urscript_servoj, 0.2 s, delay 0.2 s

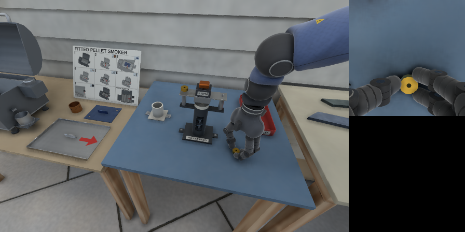R joints 126 22 -121 128 -57 17 -40, 568 -42 22, 0 0 -100, -62 -78 0, 15, tips 0 -19 176, 15 17 178, -15 19 178. Torso joints 463. Base. Camera 134 28 507, 70 29 -65, 37 -93 0
servoj([2.2057, 0.3838, -2.1171, 2.2403, -1.0014, 0.2907, -0.6934])
rq_move(230)
set_thumb([0.000, -0.019, 0.176])
set_index([0.015, 0.017, 0.178])
set_middle([-0.015, 0.019, 0.178])
set_torso([0.463])
set_base([0.000, 0.000, 0.0000])

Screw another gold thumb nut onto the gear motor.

servoj([2.2197, 0.3851, -2.1133, 2.2404, -1.0041, 0.3095, -0.6936])
rq_move(255)
set_thumb([0.000, -0.008, 0.172])
set_index([0.015, 0.008, 0.175])
set_middle([-0.015, 0.012, 0.175])
set_base([0.000, 0.000, -0.0004])
